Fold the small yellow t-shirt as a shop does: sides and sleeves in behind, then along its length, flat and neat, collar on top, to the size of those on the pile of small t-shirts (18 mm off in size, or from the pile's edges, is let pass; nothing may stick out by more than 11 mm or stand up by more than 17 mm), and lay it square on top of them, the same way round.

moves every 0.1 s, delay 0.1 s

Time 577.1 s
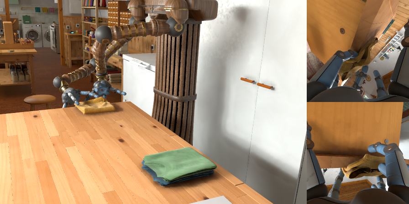C516 R395645716564545437575444536196t500349652i555500679m500620673r421500679e398597852 L425637735513545412597474501195t500651652i515500679m500379673r400500679e432530726

R492499502499500502500
R494499501498500502500
R495499501498500502500
R495500502498500503500 Li500499500
R495500501498500503500
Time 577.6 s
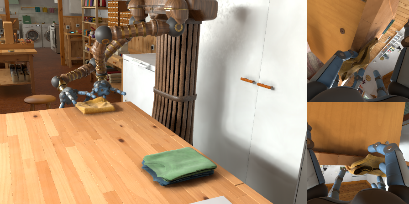C516 R390645717562545436577448538196t500349652i555500679m500620673r421500679e398596852 L425637735513545412597474501195t500651652i515500679m500379673r400500679e432530726

R495500501498501503500
R496500501498501503500
R497500501498500502500e497497500 Li500501500
R499499500499500502500
hold
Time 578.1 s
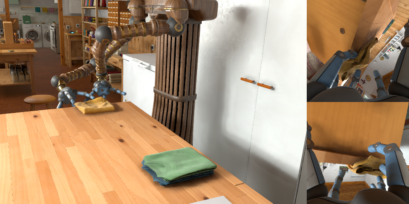C516 R387645717559546434579453539196t500349652i555500679m500620673r421500679e397596853 L425637735513545412597474501195t500651652i515500679m500379673r400500679e432530726

R501500500
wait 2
Ri498500500
Ri494500502
hold
Ri494500502
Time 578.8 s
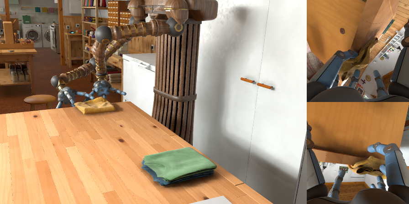C516 R387645717559546434580454539196t500349652i552500680m500620673r421500679e397596853 L425637735513545412597474501195t500651652i515500679m500379673r400500679e432530726

Ri494500501
Ri494500501
Ri493500501
Ri492500500
Ri491500499
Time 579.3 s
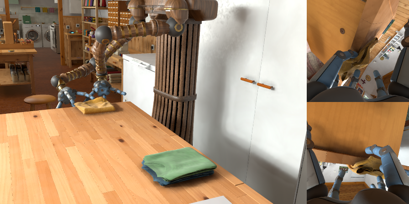C516 R387645717559546434580454539196t500349652i542500682m500620673r421500679e397596853 L425637735513545412597474501195t500651652i515500679m500379673r400500679e432530726

Ri490500498
Ri490500498
Ri491500498
hold
hold
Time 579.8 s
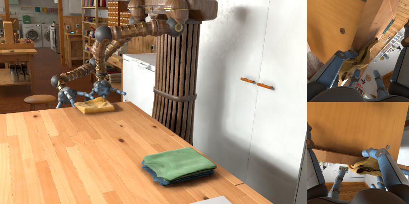C516 R387645717559546434580454539196t500349652i529500679m500620673r421500679e397596853 L425637735513545412597474501195t500651652i515500679m500379673r400500679e432530726

R502500500499500500500
R502501500
R502503500
R502504500
R502504500
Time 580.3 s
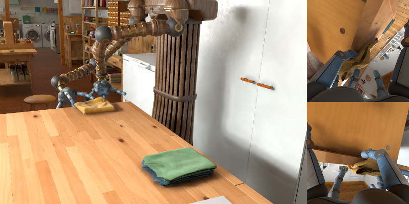C516 R388646717559545433579454540196t500349652i527500679m500620673r421500679e398597853 L425637735513545412597474501195t500651652i515500679m500379673r400500679e432530726

R502503500
hold
R502500499
R502499497
R503498495
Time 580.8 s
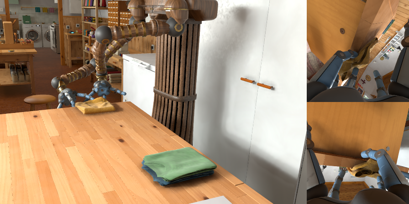C516 R388647717559545433579454540196t500349652i527500679m500620673r421500679e398597853 L425637735513545412597474501195t500651652i515500679m500379673r400500679e432530726

R503496493
R504495492
R503494495
R502494498
R501494499 Li500499500
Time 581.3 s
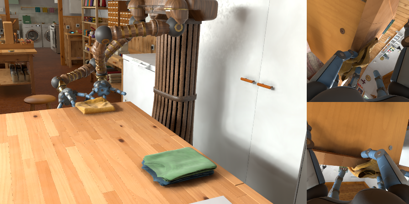C516 R389645714559545433579454540196t500349652i527500679m500620673r421500679e398597851 L425637735513545412597474501195t500651652i515500679m500379673r400500679e432530726

R502493499
R502493500 L501500500
R502493500 L501500501
R502493500 L500500502i500501500
R501493499i497502499 L500500503
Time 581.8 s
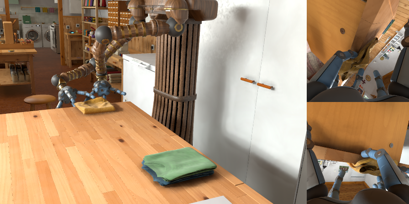C516 R389642714559545433580454539196t500349652i530499680m500620673r421500679e397596852 L424637735513545412597474501195t500651652i515499679m500379673r400500679e432531727

R501493499i494503497 L500499503
R502494499i491503496 L500499502
R502494500i487504494e496495498 L500500502
R502493500i487506494e495495498 L501500502
R501492500i487509494 L501499502
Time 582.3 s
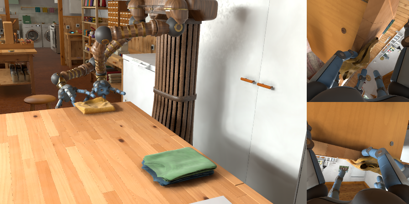C516 R389640714559546434580454540196t500349652i534497681m500620673r421500679e396595852 L424637737513545412597474501195t500651652i515500679m500379673r400500679e431531728

R501493500i486510494 L501499502
R501494501i486510495
R502494501i486510495
Ri485510494 L501500500
hold
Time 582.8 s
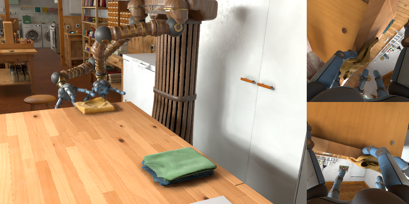C516 R389638714559546433580455540196t500349652i539495683m500620673r421500679e396595853 L423637737513545412597474501195t500651652i515500679m500379673r400500679e431531728

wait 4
L502499501
hold
hold
hold
Lr515500503
hold
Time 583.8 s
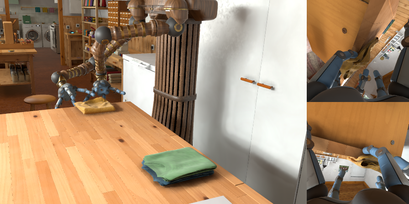C516 R389638714559545433580455540196t500349652i539495683m500620673r421500679e396595853 L423637738513545412597474501195t500651652i515500679m500379673r401500679e431531728

Lr515500502
Lr515500501
Lr515500501
Lr515500500
Lr515500500
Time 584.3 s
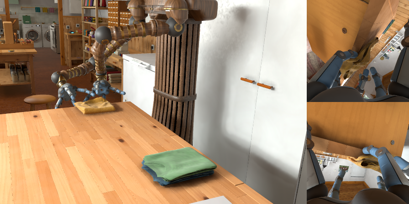C516 R389638714559545433580455540196t500349652i539495683m500620673r421500679e396595853 L423637738513545412597474501195t500651652i515500679m500379673r428500683e431531728

Lr515500499
Lr513500499
Lr512500499
Lr511500499
Lr510500500
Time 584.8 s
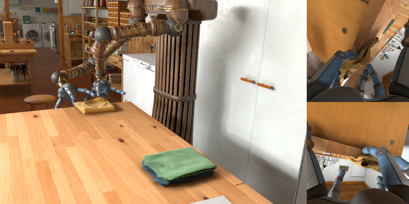C516 R389638714559545433580455540196t500349652i539495683m500620673r421500679e396595853 L423637738513545412597474501195t500651652i515500679m500379673r445500681e431531728

Lr510500499
Lr510500499
Lr510500499
Lr510500499
Lr509500498
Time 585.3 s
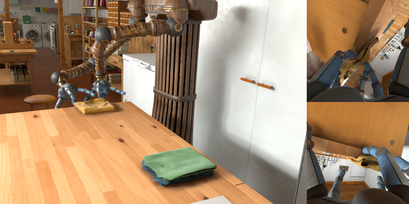C516 R389638714559545433580455540196t500349652i539495683m500620673r421500679e396595853 L423637738513545412597474501195t500651652i515500679m500379673r462500680e431531728

hold
Lr503500499
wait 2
R501497501
R501498502
R501498503
R500498504i485510494
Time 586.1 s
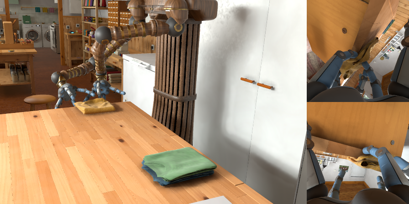C516 R389638714559545433580455540196t500349652i538496683m500620673r421500679e396595853 L423637738513545412597474501195t500651652i515500679m500379673r467500679e431531728

R500498504
R500498502
R501498500i497502499
R501495500
R502494500
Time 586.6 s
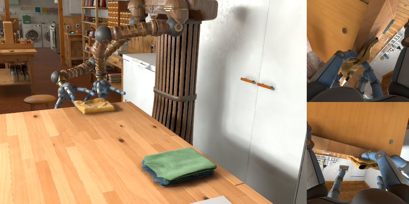C516 R388637715559545433580454539196t500349652i524506677m500620673r421500679e396595854 L424637738513545412597474501195t500651652i515500679m500379673r467500679e431531728

R502495500
R502496500
R501498500
hold
hold
